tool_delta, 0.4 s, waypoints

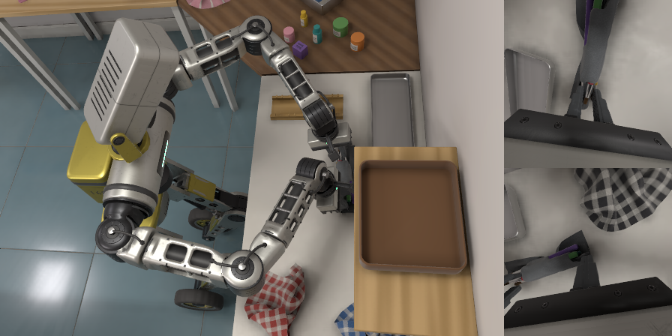R 43 1164 478, 34 94 -3, -11 0 -99, 0. L 48 1167 636, 24 97 -2, -97 24 5, 18. Base. Camera 1222, -15 88 46, 98 17 0

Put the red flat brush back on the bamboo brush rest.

R500500500 L500502511
